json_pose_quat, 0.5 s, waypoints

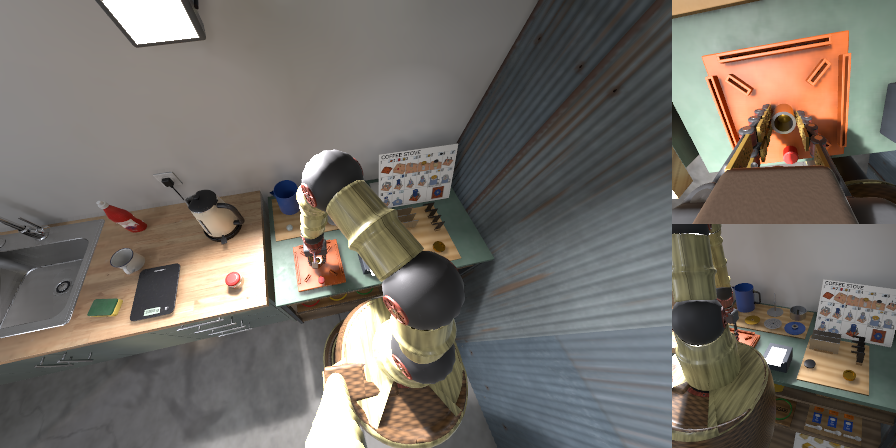R 420 228 913, 0 0 -100, -1 -100 0, 39. Base. Camera 44 188 1895, 50 -6 -87, -11 -99 0
{"arm": {"position": [0.420, 0.228, 0.913], "rotation": [0.002, 1.000, -0.003, 0.000], "gripper": 0.039}, "base": [0.000, 0.000, 0.000]}

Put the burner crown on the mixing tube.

{"arm": {"position": [0.421, 0.228, 0.927], "rotation": [0.000, 1.000, -0.002, 0.000], "gripper": 0.046}}
